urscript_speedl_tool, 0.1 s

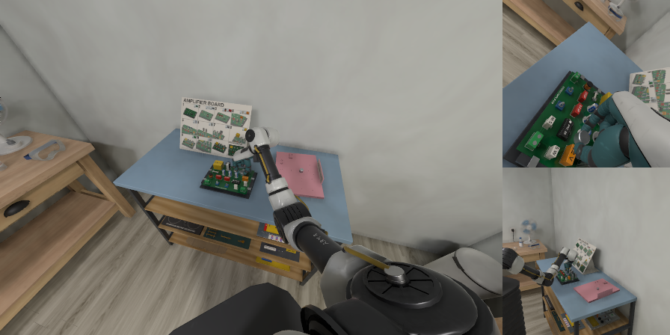R -36 544 550, 0 100 0, -97 0 25, 6, tips 15 33 124, 15 62 125, 7 45 63, -10 42 56, -22 41 51. Base. Head -26 41. Camera 636, 1 68 73, 100 -1 0

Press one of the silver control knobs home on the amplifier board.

speedl(in_tool([0.085, 0.214, 0.022, 0.00, 0.00, 0.00]), a=5)
rq_move(255)
set_thumb([0.000, 0.000, 0.000])
set_index([0.000, 0.000, 0.000])
set_middle([0.000, 0.000, 0.000])
set_ring([0.000, 0.000, 0.000])
set_little([0.000, 0.000, 0.000])
set_base([0.000, 0.000, 0.00])
set_head([0.00, 0.00])
